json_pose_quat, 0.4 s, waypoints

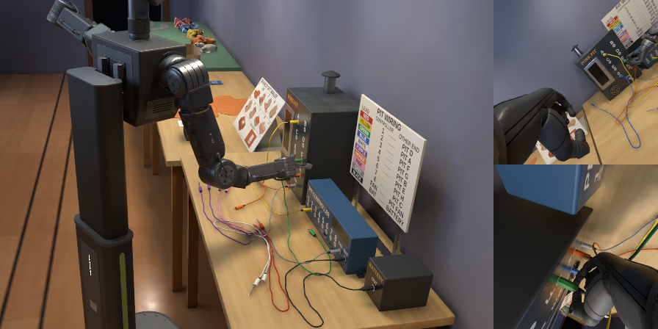R 597 -182 170, 82 52 24, 15 22 -96, 0, tips 9 29 89, 16 47 91, 6 37 54, -8 36 48, -19 35 44. L 399 301 353, 29 -17 -94, -81 47 -34, 13, tips 14 -22 90, 14 -58 92, 5 -37 62, -8 -34 55, -18 -33 50. Base. Camera -832 -1374 994, 64 65 -42, 73 -68 5
{"right": {"position": [0.597, -0.182, 0.170], "rotation": [0.709, -0.523, 0.326, -0.343], "gripper": 0.000, "thumb": [0.009, 0.029, 0.089], "index": [0.016, 0.047, 0.091], "middle": [0.006, 0.037, 0.054], "ring": [-0.008, 0.036, 0.048], "little": [-0.019, 0.035, 0.044]}, "left": {"position": [0.399, 0.301, 0.353], "rotation": [0.085, -0.492, 0.853, -0.149], "gripper": 0.013, "thumb": [0.014, -0.022, 0.090], "index": [0.014, -0.058, 0.092], "middle": [0.005, -0.037, 0.062], "ring": [-0.008, -0.034, 0.055], "little": [-0.018, -0.033, 0.050]}, "base": [0.000, 0.000, 0.000]}

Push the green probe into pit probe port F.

{"right": {"position": [0.601, -0.188, 0.172], "rotation": [0.709, -0.521, 0.325, -0.346], "gripper": 0.012, "thumb": [0.015, 0.022, 0.090], "index": [0.015, 0.057, 0.091], "middle": [0.006, 0.036, 0.062], "ring": [-0.008, 0.034, 0.056], "little": [-0.018, 0.033, 0.050]}, "left": {"position": [0.402, 0.299, 0.353], "rotation": [0.085, -0.492, 0.854, -0.148], "thumb": [0.014, -0.021, 0.090], "middle": [0.005, -0.036, 0.062]}, "base": [0.000, 0.000, -0.001]}
